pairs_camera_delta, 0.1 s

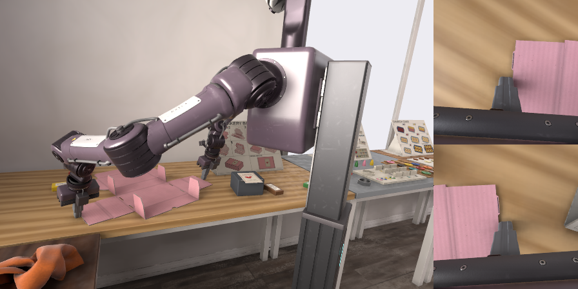R -64 160 1234, -29 84 45, 71 -12 70, 0. L -467 231 838, -29 84 45, 71 -12 69, 0. Base. Camera 1261, 6 -97 -23

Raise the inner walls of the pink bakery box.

R: position x=-2 y=-2 z=-3 rotation rx=-0.1 ry=+0.0 rz=+0.1 grip=+1 | L: position x=+2 y=-3 z=+1 | base forward=+0 left=+0 turn_left=+0.0
